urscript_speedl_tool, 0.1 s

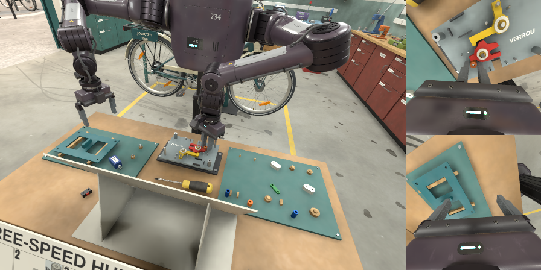R -372 452 662, 0 100 0, 55 -1 83, 110. L 56 502 580, 0 100 0, -72 0 70, 20. Base. Camera 548, 5 61 79, 100 -8 0

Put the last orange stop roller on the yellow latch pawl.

speedl(in_tool([0.000, 0.000, 0.000, 0.00, 0.00, 0.00]), a=5) # right
rq_move(0) # right
speedl(in_tool([0.001, -0.008, -0.062, 0.00, 0.00, 0.00]), a=5) # left
rq_move(187) # left
set_base([0.000, 0.000, 0.00])
